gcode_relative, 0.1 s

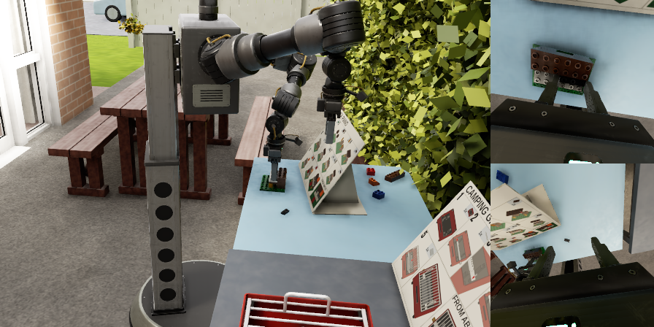R 394 -300 318, 0 0 -100, -29 -96 0, 70. L 300 -8 55, 0 0 -100, -28 -96 0, 47. Base. Camera -80 -1591 804, 15 90 -40, 99 -15 3

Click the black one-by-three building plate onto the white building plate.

T2 G91 G1 X-0.1 Y-0.5 Z0.0 A0.0 B0.0 C0.0 S56.6
